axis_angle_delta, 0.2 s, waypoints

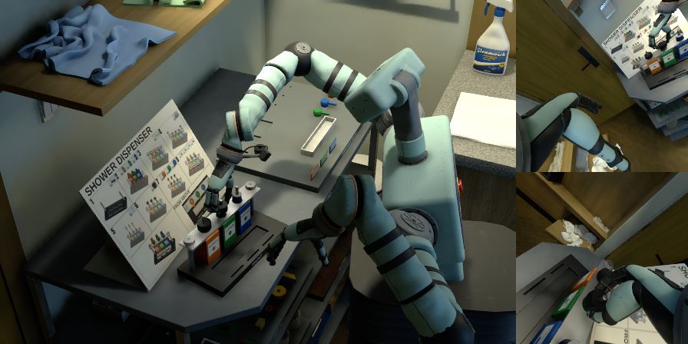R 526 40 138, 0 -1 -100, 50 86 -1, 27, tips 12 20 104, 20 59 105, 6 60 105. L 301 383 315, 0 0 -100, -100 0 0, 81, tips 13 10 103, 18 -89 104, 3 -90 105. Base. Camera 204 1410 1329, 13 -78 -61, -99 -15 -2

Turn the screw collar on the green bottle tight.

right position: 0.0 0.0 0.0; rotation: 0.00 0.00 -1.00 25.0; gripper: 1.2; thumb: 0.2 0.8 -0.2; index: -0.1 -0.5 -0.1; middle: -0.1 -0.5 -0.1
left position: 0.0 0.0 0.0
